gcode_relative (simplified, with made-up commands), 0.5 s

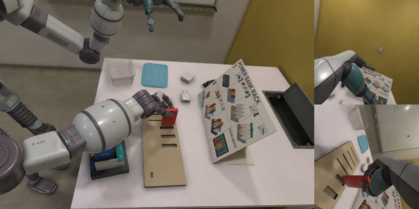R 845 110 154, 65 20 -74, -28 96 1, 11, tips 21 42 153, 33 74 155, 10 74 154. L 752 288 493, 64 -55 -53, -73 -64 -22, 119, tips 21 14 152, 30 -130 154, 6 -130 154. Base. Camera 845 -520 876, -7 67 -74, 97 20 10

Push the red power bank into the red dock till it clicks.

T1 G91 G1 X-0.8 Y0.4 Z1.1 A0.0 B0.0 C0.0 S0.1
